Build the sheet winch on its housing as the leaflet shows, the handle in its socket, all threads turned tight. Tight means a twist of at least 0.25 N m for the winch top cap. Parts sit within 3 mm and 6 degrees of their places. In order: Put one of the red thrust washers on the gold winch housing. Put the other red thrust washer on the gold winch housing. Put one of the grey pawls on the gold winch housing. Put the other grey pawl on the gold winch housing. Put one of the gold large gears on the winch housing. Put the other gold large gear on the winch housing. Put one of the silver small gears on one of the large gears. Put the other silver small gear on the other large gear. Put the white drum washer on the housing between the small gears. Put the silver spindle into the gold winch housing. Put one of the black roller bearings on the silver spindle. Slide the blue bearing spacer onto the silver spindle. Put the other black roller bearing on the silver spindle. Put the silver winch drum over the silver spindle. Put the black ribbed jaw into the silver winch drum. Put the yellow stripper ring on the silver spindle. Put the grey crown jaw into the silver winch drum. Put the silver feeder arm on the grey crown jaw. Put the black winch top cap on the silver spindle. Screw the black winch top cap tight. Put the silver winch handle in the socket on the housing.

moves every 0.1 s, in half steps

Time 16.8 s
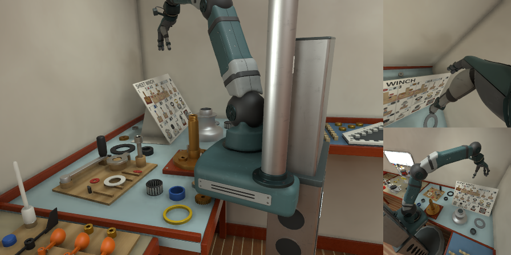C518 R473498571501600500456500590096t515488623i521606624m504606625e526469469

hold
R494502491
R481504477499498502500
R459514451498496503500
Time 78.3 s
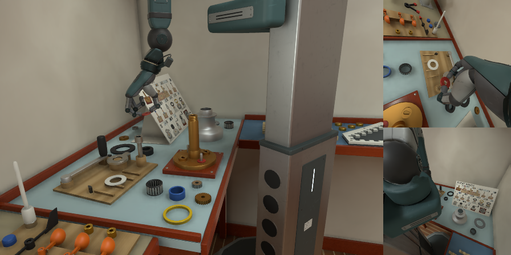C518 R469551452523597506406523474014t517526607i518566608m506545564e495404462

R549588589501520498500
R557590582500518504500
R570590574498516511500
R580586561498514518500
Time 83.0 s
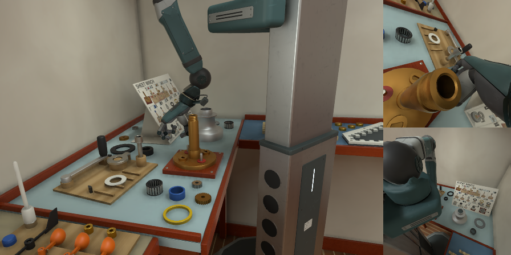C518 R485577469506600504402507482022t516521606i517572607m506543574e484438472

R428470423507468504500
R446482427506472506500
R465492446503480507500
R482498468501490503500
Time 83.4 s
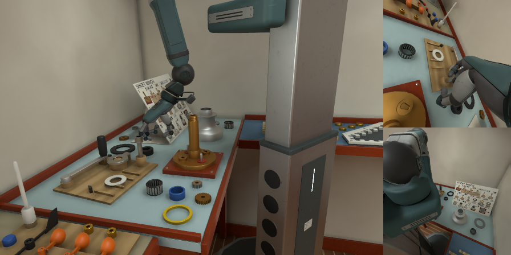C518 R473573456502600510407505463022t516521606i517572607m506543574e487431462

R494500487499496502500
hold
hold
R501500498500500500500
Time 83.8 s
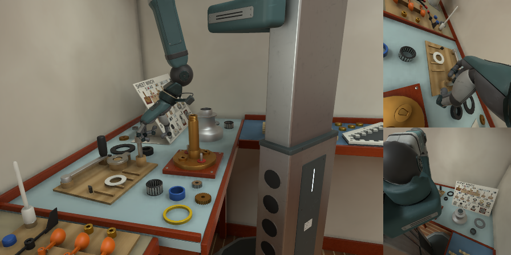C518 R472573454501600509408504462022t516521606i517572607m506543574e487431461

Rt501498504i499503506
R500500500t502490513i498513514
Rt502478517i498525516
Rt500473512i500527509
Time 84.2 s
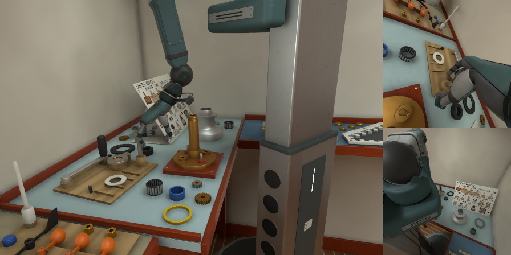C518 R472573454501600509408504462049t518505622i514594624m506543574e487431461

Rt500478504
Rt498489500i501507499
Rt497495499
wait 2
Rt500499500 B498500500
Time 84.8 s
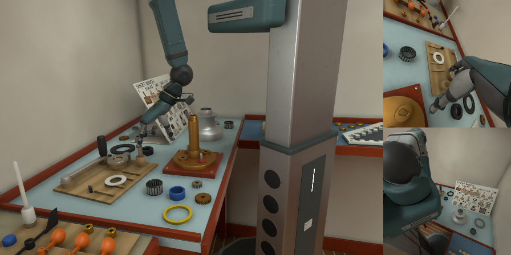C518 R472573454501600509408504462072t515488623i515606624m506543574e487431461

B495500500
hold
hold
hold
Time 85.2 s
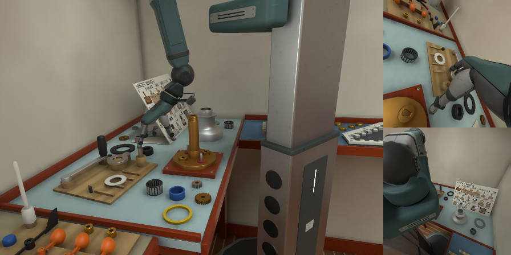C518 R473573453501600510408504462072t515487623i515606624m506543574e488431460

hold
hold
hold
R486502492500498500500t500510502i500493502
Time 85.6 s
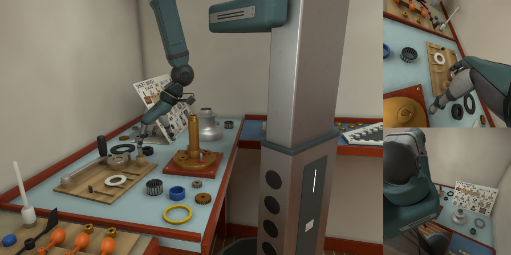C518 R473573453501600509408504462072t515487623i515606624m506543574e488431460

R467506482500496500500t500514502i500488502
R440512463503492499500t500513501i500487501
R417516444506486499500t500509500i500488500
R405518430507482500500i500490500
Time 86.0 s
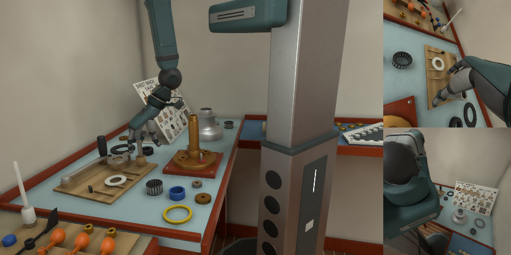C518 R461575446501599511410506456050t515502626i516590626m506543574e488433457

R400518422509478501500i500489500
R401520420512474500500t500502498i500489500
R402520418514472499500t500508499i500489499
R406520421513472498500t500511500i500488500
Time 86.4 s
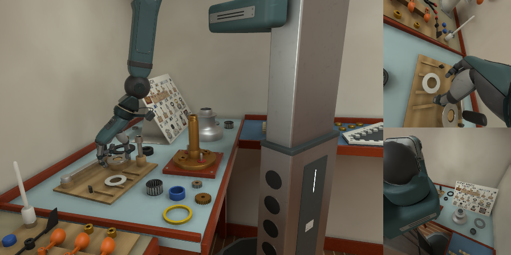C518 R440580430499598520420511441038t515507624i516576625m506543574e490442451

R412520429512476500500t500511500i500489500
R434516447507484500500t500511500i500496500
R457510467504490500500t500510500i500496500
R480504483t500510500
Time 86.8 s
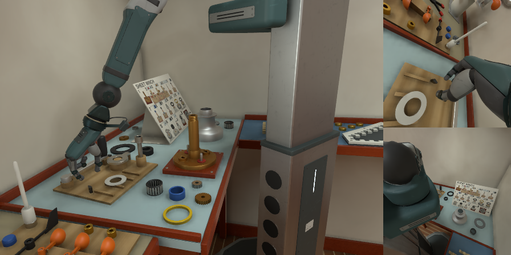C518 R426583419498597526428516432020t515521624i516568625m506543574e492455449

Rt500501499i500495499
Rt500504499i500492498m500500497
R500500500t500501500i500499500m500500501
Rt500505500i500497500m500500499
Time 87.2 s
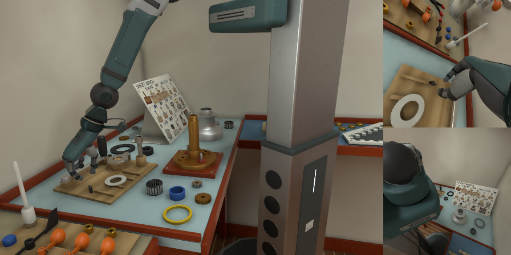C518 R425583419497597526428516432012t516526624i516561624m506543572e492456449

R502502501t500505499i500498499m500500497
R508510495t499500500i500501500m500500501
R515520491499498502500t499500501i499505501
R514526492m500500502
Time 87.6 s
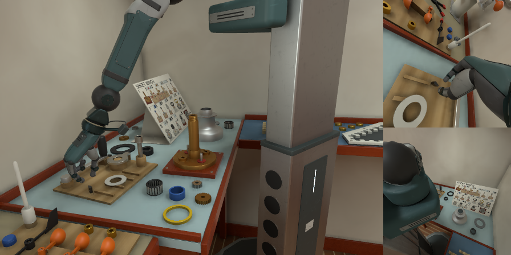C518 R426585418496597525429515432010t515528624i516563625m506543573e493458448

R509532496500498500500m500500501
R504532498
R501528498
R500516500
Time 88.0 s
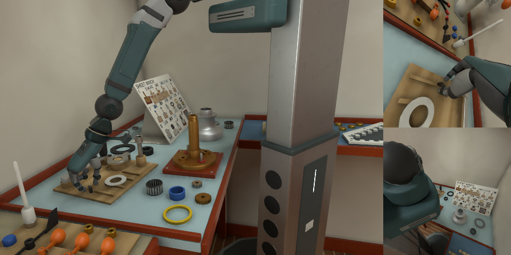C518 R427591417496597525429515431011t515528625i515565625m506543574e495465448

hold
hold
Rt500507500i500495500
hold
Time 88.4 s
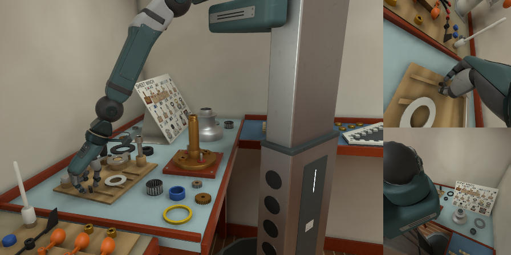C518 R427593417496597525429515431007t515532625i515563626m506543574e495466448

Rt501507500i501494500
Rt501506500i501494500
Rt500506500i501494500
Rt500501500i500497500
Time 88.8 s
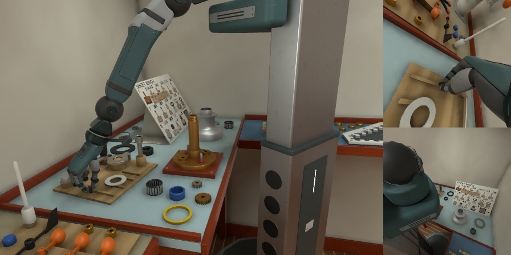C518 R427592417496597525429515431000t515537625i516558626m506543574e495466448

Rt500505498i500495498m500500499
Rm500500497
Rt501508498i501493498
Rm500500497
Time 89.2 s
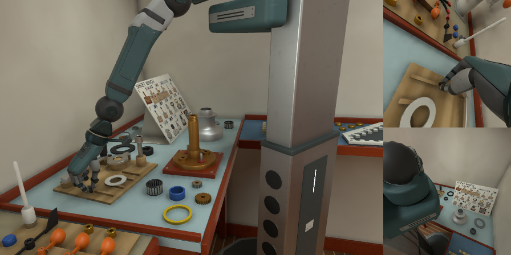C518 R427593417496597525429515431000t515538625i516557626m506543572e495466448

hold
Rm500500497
hold
hold
R502486501
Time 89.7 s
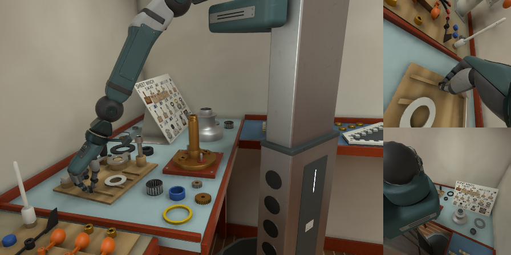C518 R427592417496597525429515431000t515538625i516557626m507543569e495466448

R503472499
R502460497
R507458497
R517462492501498498500
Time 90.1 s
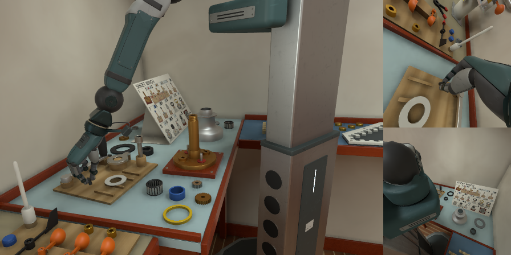C518 R429584416496597525429515431000t515538625i516557626m507543569e493457447

R531474484502494497500
R559492469502490497500
R585506454501484498500
R600518444500480500500
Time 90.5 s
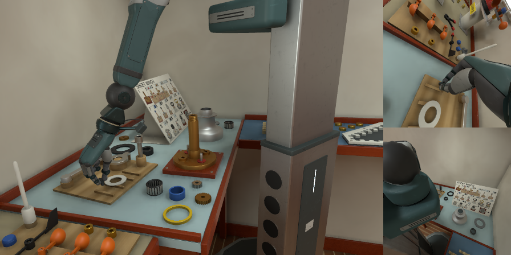C518 R442583409495596526436517425000t515538625i516557626m507543569e495449441

R603526439499480502500
R592530446499482502500
R573530458499484502500
R545528473
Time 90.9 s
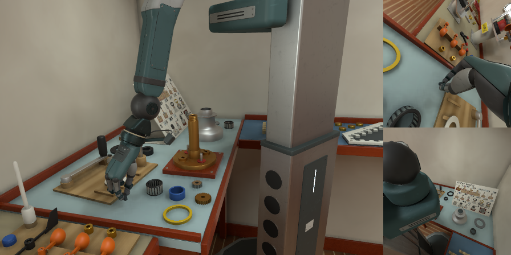C518 R459589399490597524446515417000t515538625i516557626m507543569e501451432

R523528486500496500500
R509524494
R506522499
R501512498
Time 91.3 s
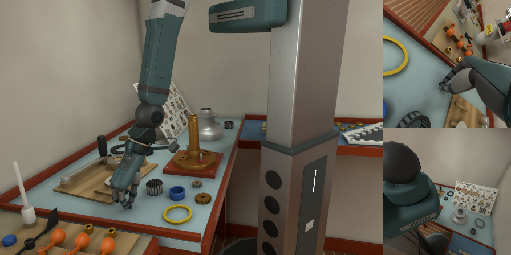C518 R460594398490597524447515417000t515538625i516557626m507543569e503456431

hold
hold
R500500500500500500500
Rt501505499i501495499
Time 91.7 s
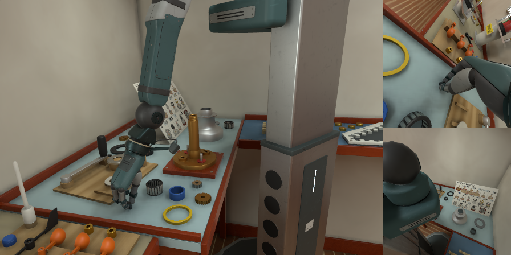C518 R460594398490597524447515417000t515538625i516557626m507543569e503456431

Rt500502500i500498500
Rt500499500i500501500
Rt500497500i499503500
Rt500495499i499505499
